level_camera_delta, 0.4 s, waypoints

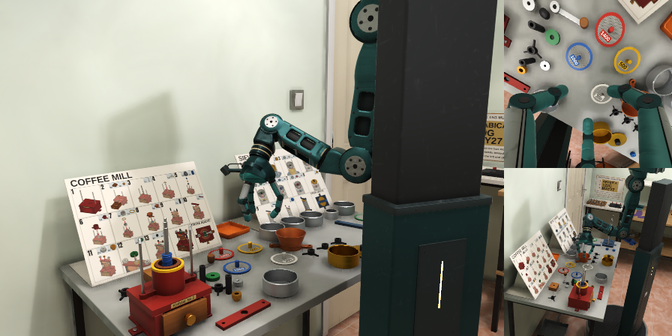R 12 322 1066, 0 100 1, 64 -1 77, 68, tips 0 -44 152, 37 21 152, -36 21 152. Base. Camera 481, 0 18 98, 100 2 0

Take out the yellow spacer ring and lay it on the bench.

R416443390499472500499t500502499i500500500m499500499 B500500500
